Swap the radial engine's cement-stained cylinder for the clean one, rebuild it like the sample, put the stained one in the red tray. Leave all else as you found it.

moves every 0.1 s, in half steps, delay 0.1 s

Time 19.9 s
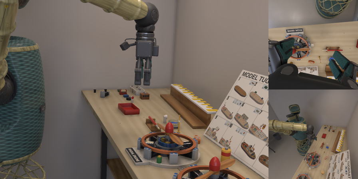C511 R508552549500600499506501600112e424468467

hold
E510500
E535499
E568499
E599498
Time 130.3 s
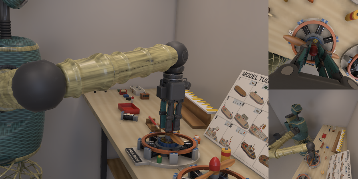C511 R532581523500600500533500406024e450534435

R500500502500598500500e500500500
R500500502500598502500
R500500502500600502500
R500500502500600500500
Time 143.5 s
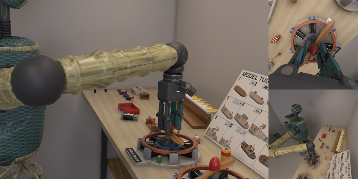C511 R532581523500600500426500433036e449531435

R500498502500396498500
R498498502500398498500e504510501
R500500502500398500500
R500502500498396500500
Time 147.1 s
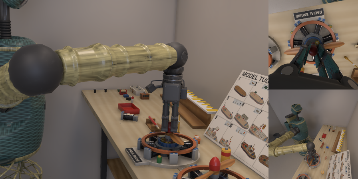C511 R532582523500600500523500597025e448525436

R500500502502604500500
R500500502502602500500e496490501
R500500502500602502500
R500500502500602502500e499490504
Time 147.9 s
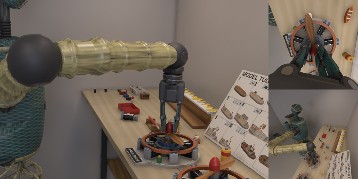C511 R532582523500600500599500487025e447520437

R499498504500522500500
hold
hold
R500498502500500500500
hold
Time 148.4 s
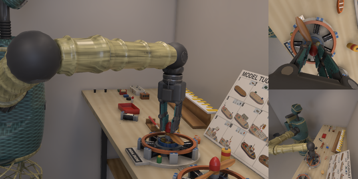C511 R532582523500600500591500459024e446519438

hold
hold
R500498502500500500500
hold
hold
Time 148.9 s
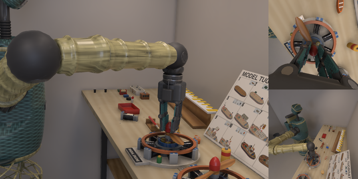C511 R532582523500600500591500458024e446519438

hold
R500498502500498500512
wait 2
R500500502500498500500
R500500502500492500500
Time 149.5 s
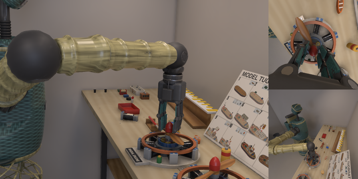C511 R532582523500600500591500458037e446518438

R500500502500456500500
R498498500500416500500e501516494
R498498500500400500500
R500500500500398498500
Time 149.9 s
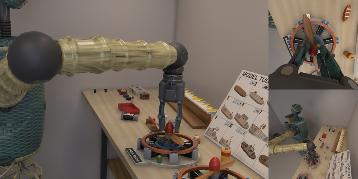C511 R532582523500600500600500490037e447520438

R500500502500396498500e503516494
R500498502500398500500
R500500500500398500500e505516497
R500500502500396500500
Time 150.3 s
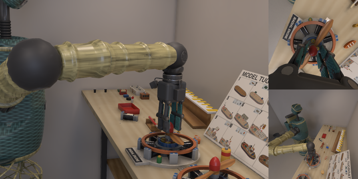C511 R532582523500600500577500564037e447523437

R500500502500396500500
R500498502500398498500e502510498
R498498500500398498500
R498500500500398500500e503514496
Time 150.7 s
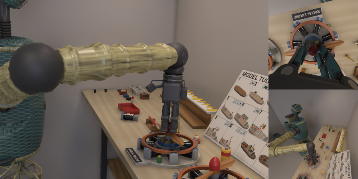C511 R532582523500600500509500600037e448525436

R500500502500398500500
R500500502500398498500
R500498500500396498500e502510498
R500498500498398498500
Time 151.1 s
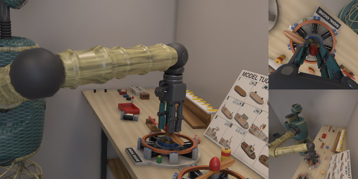C511 R532582523500600501436500577037e448528436

R500500500498398500500
R498498502500396500500e502510498
R500498502500396500500
R500500500500398498500
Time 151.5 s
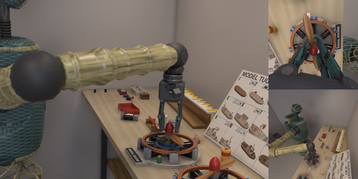C511 R532582523500600500400500508037e449529435

R500500502500398498500e501512496
R498500502500398500500
R500500502500398500500
R500498502500398498500
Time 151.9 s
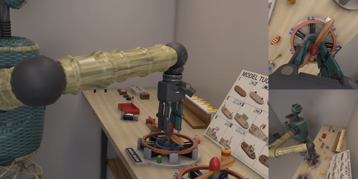C511 R532582523500600500424500435037e449531435

R498498500500398498500e500510498
R500500500500398500500
R500500500500396500500
R500498502500396500500e502510498
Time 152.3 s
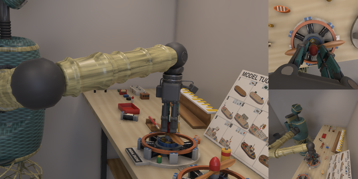C511 R532582523500600500491500400037e449533435

R498498502500398498500
R500500500500426498500
R500500500500466500500
hold
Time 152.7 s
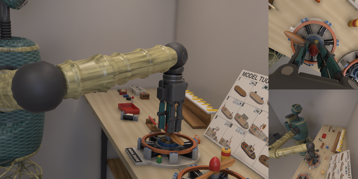C511 R532582523500600500558500419037e450534434

R500500502498500500485
hold
hold
hold
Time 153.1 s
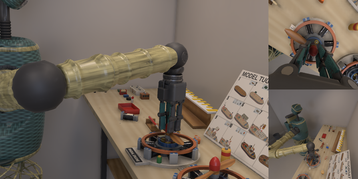C511 R532582523500600500561500421024e450534435

hold
R500498502500528500500
R500498502500570500500
R500498502500596500500e500498500
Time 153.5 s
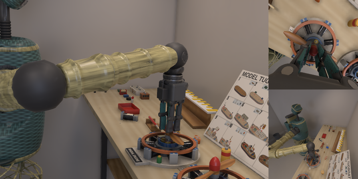C511 R532582523500600500548500412024e450534435

R500498502502602500500
R500498502502604500500
R500498502500604500500
R500498502500602502500e502496502
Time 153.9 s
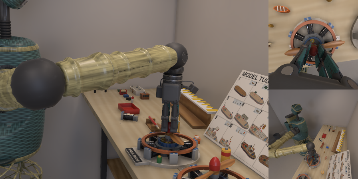C511 R532582523500600500472500404024e449533435

R500498502500602502500
R500498502500602500500
R500498502500604500500
R500498502500604500500e500494502
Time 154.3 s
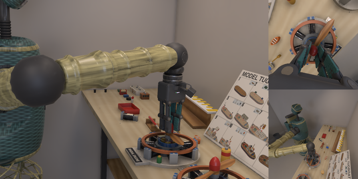C511 R532582523500600500413500451024e449531435

R500498502500604500500
R500498502500602502500
R500498502500602502500e500492502
R500498502500602500500
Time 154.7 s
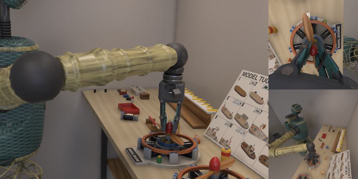C511 R532582523500600500404500528024e449529435

R500498502500602500500
R500498502500604500500e500494502
R500498502500604502500
R500498502500602502500
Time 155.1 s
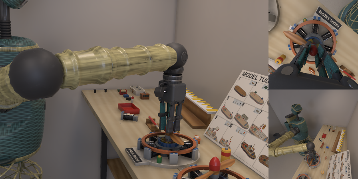C511 R532582523500600500453500588024e448528436

R500498502500602500500e498492502
R500498502500602500500
R500498502500604500500
R500498502500604500500e498492502
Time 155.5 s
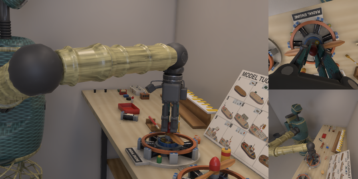C511 R532582523500600500529500596024e448525436

R500500502500602500500
R500500502500602500500
R500500502500604502500e497486504
R500500502502604502500
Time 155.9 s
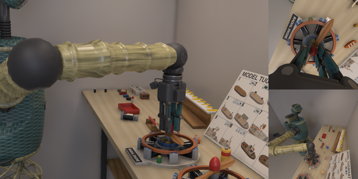C511 R532582523500600500588500547024e447522437

R500500502500602500500e498490502
R499498504500602500500
R499498504500590500500
R500498502500550500500e500496502
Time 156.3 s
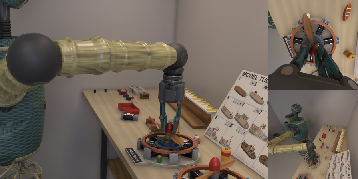C511 R532582523500600500596500472024e446520437

hold
R500498502500502500500
hold
hold
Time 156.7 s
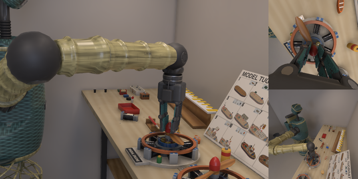C511 R532582523500600500591500458024e446519438

R500498502500500500500
hold
hold
hold
R500498502500500500500
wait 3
R500498502500500500512
hold
R500498502500498500500
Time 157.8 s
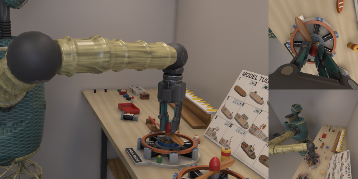C511 R532582523500600500591500458030e446519438

hold
R500500502500496500500
R500500502500464500500
R500500502500422500500
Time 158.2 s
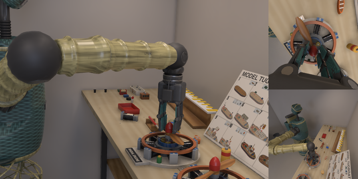C511 R532582523500600500593500463036e447519438

R498500500500402500500e503518494
R498500500500398500500
R500500500500398498500e503518494
R500498502500398498500
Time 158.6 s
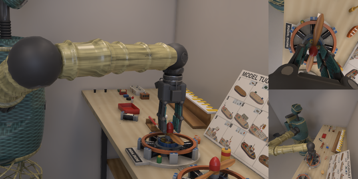C511 R532582523500600500594500535036e447521437

R500500502500400500500
R500498502500402500500e504514499
R500498500500402500500
R500500500500400500500
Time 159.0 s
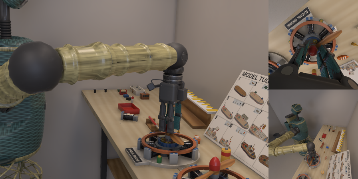C511 R532582523500600500544500590036e448524436

R500498502500400498500
R498498502500402498500e503514496
R498500500500402498500
R500502500500402500500
